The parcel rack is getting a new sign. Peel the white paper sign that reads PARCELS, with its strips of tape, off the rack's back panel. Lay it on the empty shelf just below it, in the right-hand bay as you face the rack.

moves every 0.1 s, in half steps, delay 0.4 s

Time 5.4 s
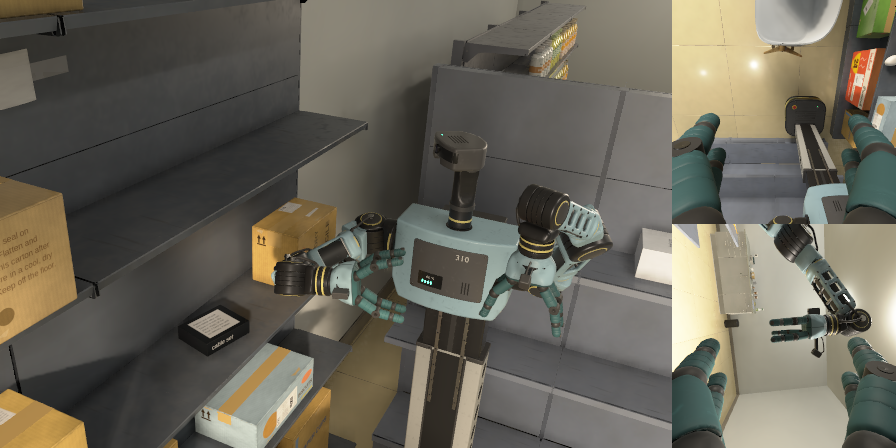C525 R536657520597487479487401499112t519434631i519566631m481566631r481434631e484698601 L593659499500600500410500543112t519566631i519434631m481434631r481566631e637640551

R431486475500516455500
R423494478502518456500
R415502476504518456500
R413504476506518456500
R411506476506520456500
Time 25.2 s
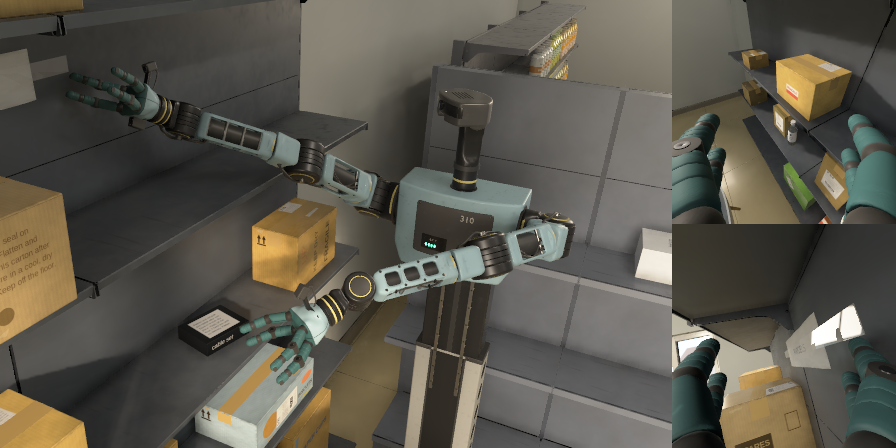C525 R388572549441453434420523555112t519434631i519566631m481566631r481434631e487627612 L474682495420534450447500585112t519566631i519434631m481434631r481566631e589655552

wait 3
R507500505t500503500i500497500m500497500r500503500
R505502507502498498500t500506502i500490503m500491503r500509503
R505502507502500498500t500504500i500495500m500496500r500504500
R501502508t500506502i500490503m500491503r500509503
R501502506500502498500t500516503i500474503m500474503r500526503
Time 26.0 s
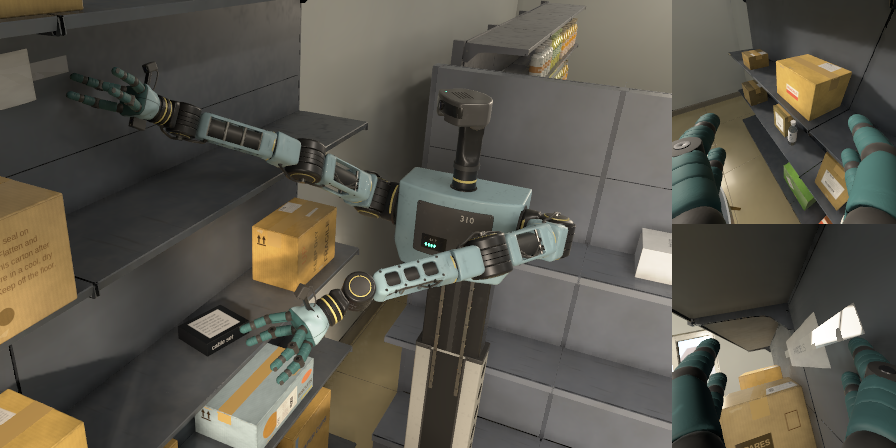C525 R388572549441453434420523555112t519434631i519566631m481566631r481434631e488627612 L474682495420534450447500585112t519566631i519434631m481434631r481566631e589655552

R499502506500504498500t500502499i500498499m500499499r500501499
R501500504m500504497r500496497
R502498502t500498499i500502499m500503499r500497499
R504498503t500516502i500475500m500476500r500524500
R503498505t500504501i500494501m500494501r500506501
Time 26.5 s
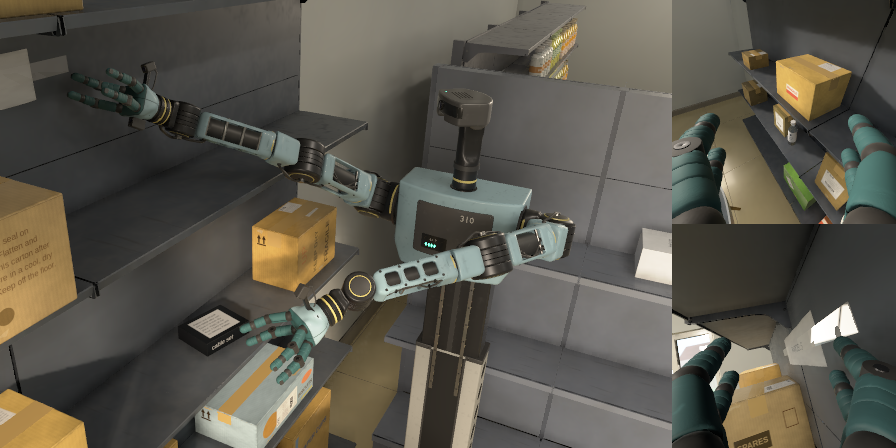C525 R387573550441454434420523555085t519447634i519548635m481549635r481451635e487627612 L474682495420534450447500585112t519566631i519434631m481434631r481566631e589655552

R503498507t500511500i500484500m500484500r500516500
Rt500489497i500518497m500517497r500483497
hold
hold
hold
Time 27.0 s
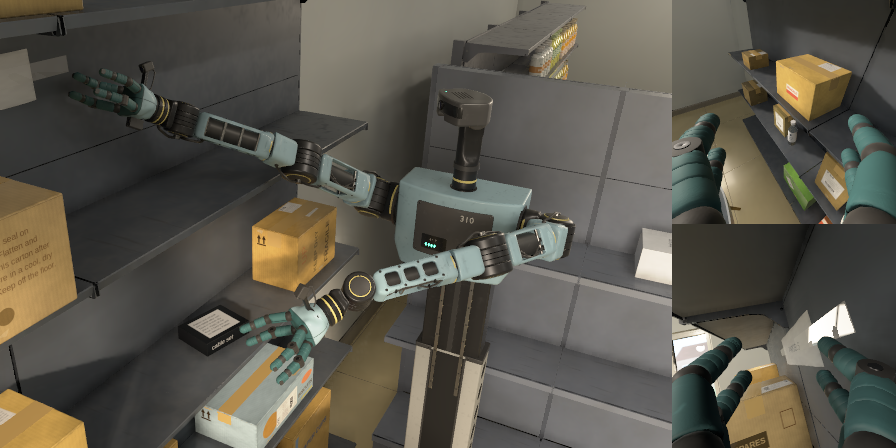C525 R386573550440455434421524556072t519452634i519540634m481542634r481458634e485628614 L474682495420534450447500585112t519566631i519434631m481434631r481566631e589655552

hold
hold
Ri500501500
hold
hold
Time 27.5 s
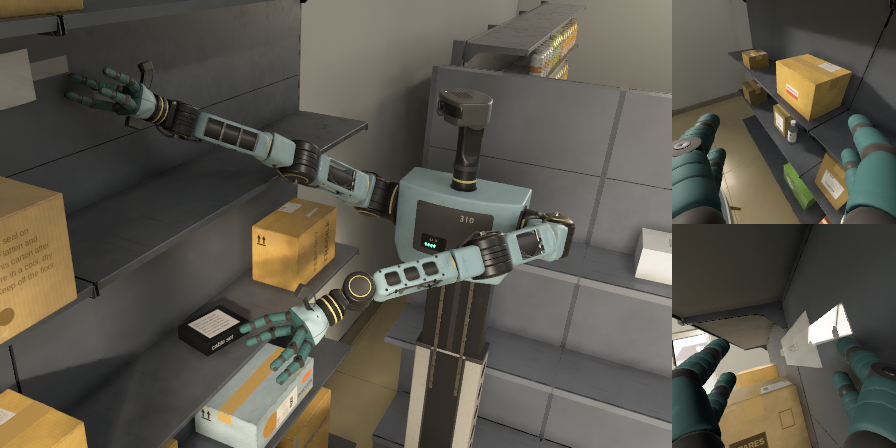C525 R386572550440455434421524556097t519443631i519556631m481557632r481443632e484629615 L474682495420534450447500585112t519566631i519434631m481434631r481566631e589655552

R512498502t500497500i500503500m500503500r500497500
R516498499500498502500t500494500i500506500m500506500r500494500
R521498498500496502500
R519498495500496502500t500495500i500505500m500505500r500495500
R516498499500496502500t500496500i500504500m500504500r500496500
R514498501502496502500
R512500502t500499500
hold
